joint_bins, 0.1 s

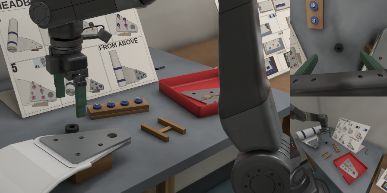R joints -43 22 85 0 73 -50, 431 253 82, 0 0 -100, -100 -4 0, 110. Torso joints 319. Base. Camera -519 575 530, 81 -44 -40, -47 -88 1

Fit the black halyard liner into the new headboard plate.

128 130 132 128 122 127 162 128 128 128 128
